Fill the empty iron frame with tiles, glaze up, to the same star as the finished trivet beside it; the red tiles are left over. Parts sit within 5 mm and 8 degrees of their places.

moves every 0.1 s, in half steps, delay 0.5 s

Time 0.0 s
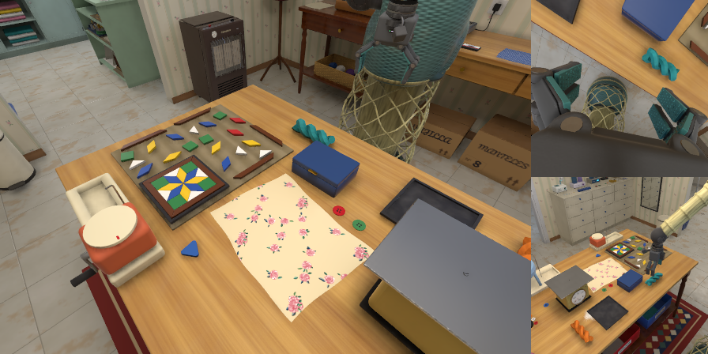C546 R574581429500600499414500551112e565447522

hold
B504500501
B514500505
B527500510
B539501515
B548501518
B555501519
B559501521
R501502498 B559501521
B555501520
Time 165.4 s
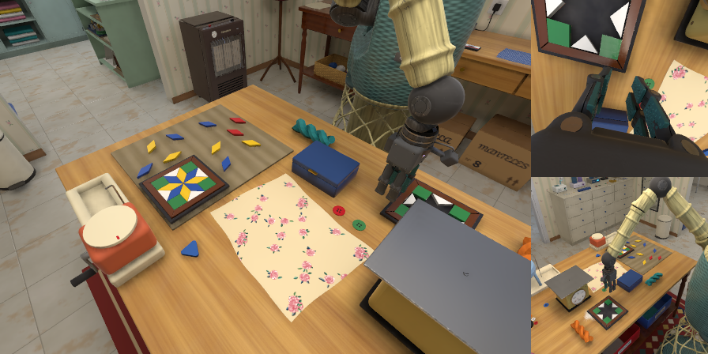C546 R569620362500600499424499435036e534471434

R401500545502504501500
R402498540502504501500
R401498537502504501500e441502551
R400500536499506502500e440506553
R400502536
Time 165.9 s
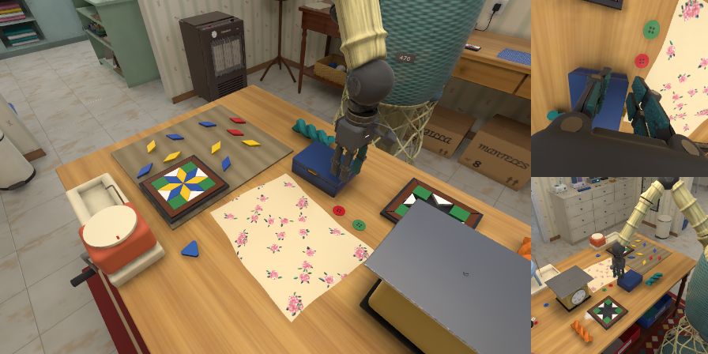C546 R544619377500600499421499438036e517467448

R399500533502504501500
R399498531502504501500
R398500528502506501500
R398500528e450518553
R397500529499504502500e450520555
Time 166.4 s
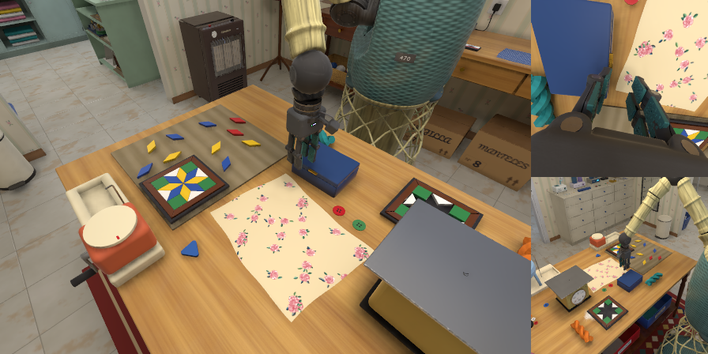C546 R516618388500600499418499442036e500467463

R397498529499506502500e454520553
R400498529e459522550
R398500528500504503500e460524548
R397500529502506501500e463526545
R399500531e464526543
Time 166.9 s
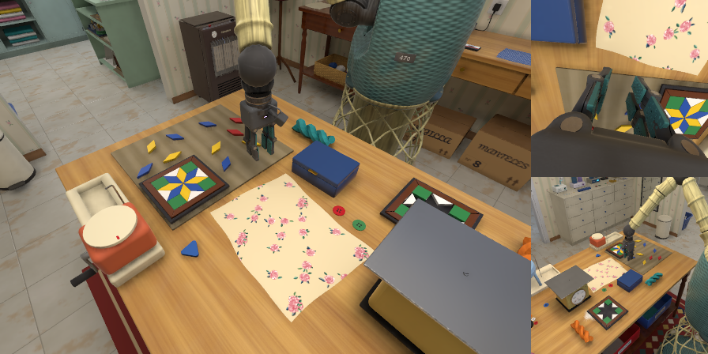C546 R487619397500600500416500445036e484471478

R399500531499504502500e467526543
R399498531499506502500e468528541
R399500531e470530538
R401504532500504503500e472532532
R399508533500506503500e472534529
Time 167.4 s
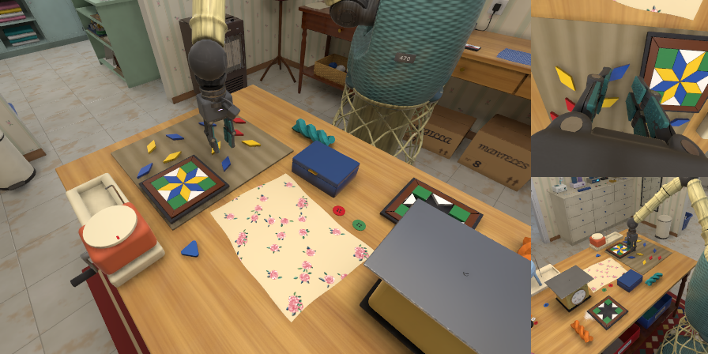C546 R458619406500600499414500449036e472478493

R404514534e472538524
R404522534500504500500e472544519
R411532532502506501500e472546512
R421538527500504503500
R436538523499502502500
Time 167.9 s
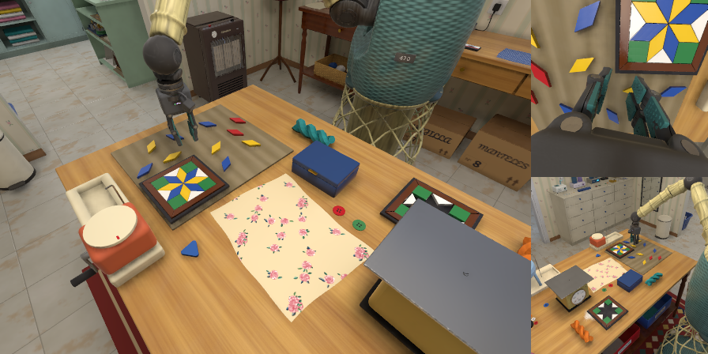C546 R430619415500600499412499453036e462487504

R453532518499502502500
R469524512500502503500
R483514507
R493506503
hold
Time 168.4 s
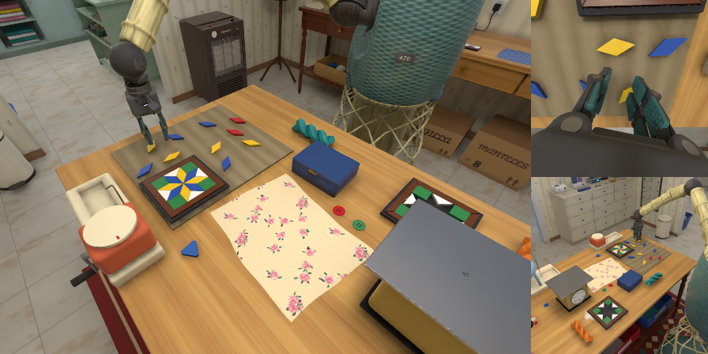C546 R404627424500600500410500457036e454500510

R503500500
hold
hold
hold
R503508500
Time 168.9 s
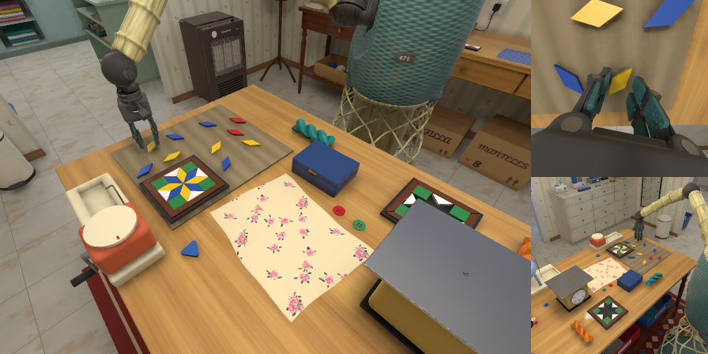C546 R395633428499600500409499458036e452506509

R503516500
R503518500
R501514498
R501508498
R503502500500500500486
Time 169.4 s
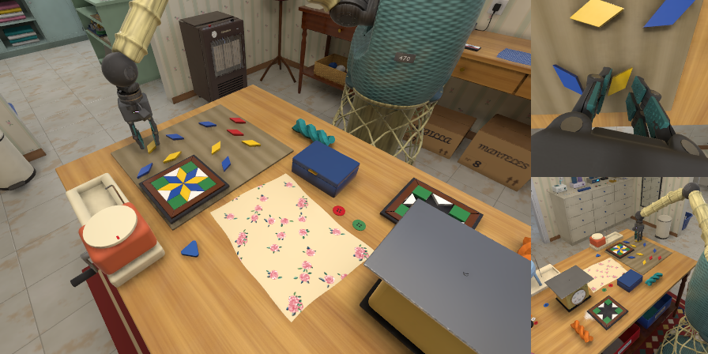C546 R395633428499600500409499458036e452506509

hold
hold
hold
R500496500
R500486500500500500494
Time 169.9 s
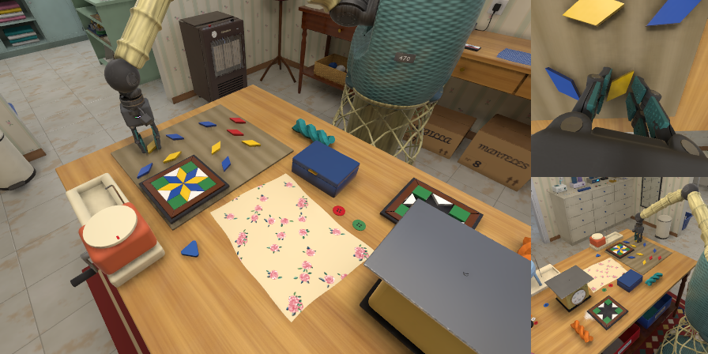C546 R396637427499600500409499458036e451508507

R506474499
R521464495
R540458489e513468509
R567448479500498500500e521454508
R590442471500496500500e529444501
R608448467501494498500
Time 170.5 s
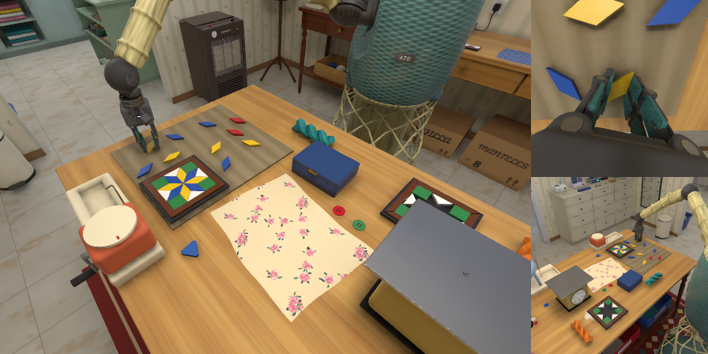C546 R396636427499600500409499458027e451507508

R619462465501494498500
R622478465501494498500
R622488465501494498500e533460467
R619496465501496498500e531466463
R619498465500496497500
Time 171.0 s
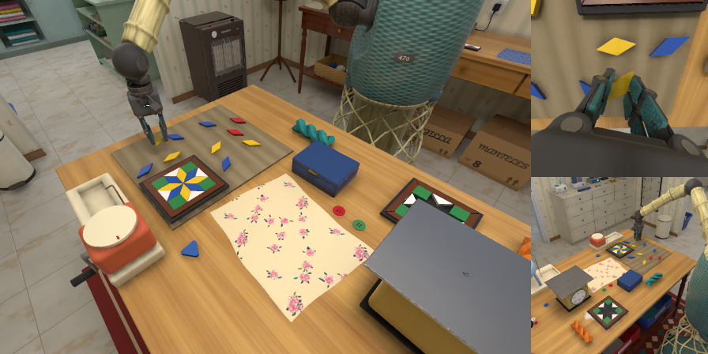C546 R409624423499600499410498457027e456496510

R623498463500494497500
R623498463500494500500
R620500463500494500500e544472443
R620500463500494497500e541478446
R619500465500494497500e547476442
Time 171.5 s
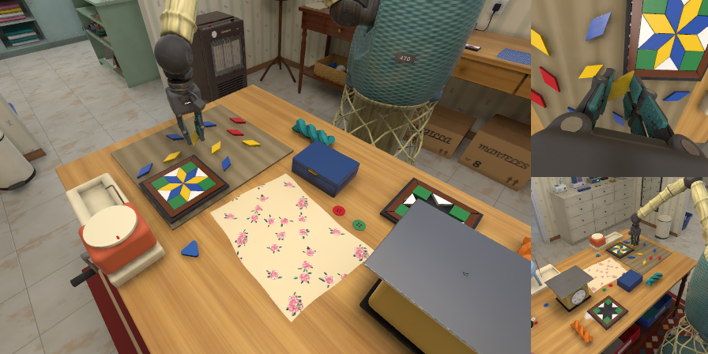C546 R439619414499600500412499452027e467482501

R620498463498494499500e553478440
R623498463500496500500e556480439
R621498462500496500500
R619498462500494497500
R619500465500494497500
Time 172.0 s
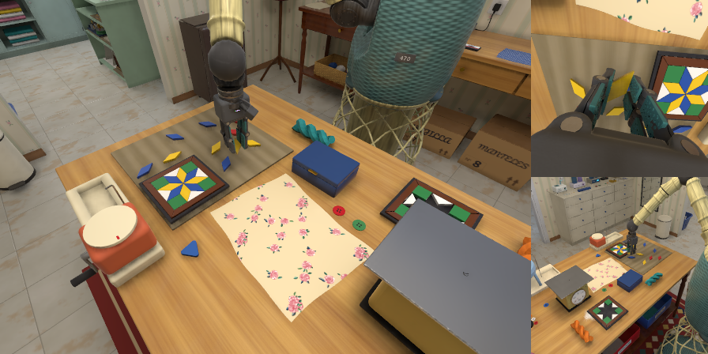C546 R475619403499600500415499447027e480473485

R619500465498494499500
R619500462498494499500e567494442
R620498463501494498500e564498445
R619498462501494498500e567500448
R619500462498496499500e570502447
